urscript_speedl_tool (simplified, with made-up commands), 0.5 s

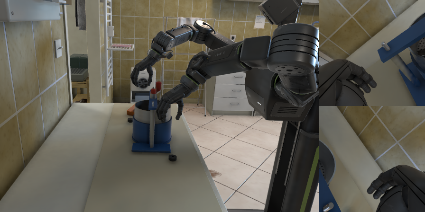R -59 272 1084, 0 100 3, -92 1 -39, 39, tips 13 13 104, 18 65 105, 3 66 105, -11 66 102, -23 67 92. L 48 312 802, 0 100 1, 97 0 22, 40, tips 13 -13 104, 18 -66 105, 4 -65 105, -11 -66 102, -23 -68 91. Base. Camera 1275, 1 32 95, 100 -4 0

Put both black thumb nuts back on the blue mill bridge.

right: speedl(in_tool([-0.063, 0.049, 0.199, -0.02, 0.04, -0.57]), a=5)
right: rq_move(129)
right: set_thumb([0.000, 0.000, 0.000])
right: set_index([0.000, 0.000, 0.000])
right: set_middle([0.000, 0.000, 0.000])
right: set_ring([0.000, 0.000, 0.000])
right: set_little([0.000, 0.000, 0.000])
left: speedl(in_tool([-0.027, 0.017, 0.148, 0.01, -0.03, -0.07]), a=5)
left: rq_move(129)
left: set_thumb([0.000, 0.000, 0.000])
left: set_index([0.000, 0.000, 0.000])
left: set_middle([0.000, 0.000, 0.000])
left: set_ring([0.000, 0.000, 0.000])
left: set_little([0.000, 0.000, 0.000])
set_base([0.000, 0.000, 0.000])
